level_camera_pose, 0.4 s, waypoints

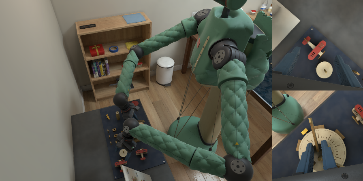R -29 1002 715, 43 90 -11, -23 0 -97, 17. L -112 1007 486, -30 91 -30, -72 0 70, 71. Camera 1136, -2 71 71, 100 3 0
R493750429543590489477500403017 L472752372470591470428500570071

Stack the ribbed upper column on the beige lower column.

R493749429543590490477500403017
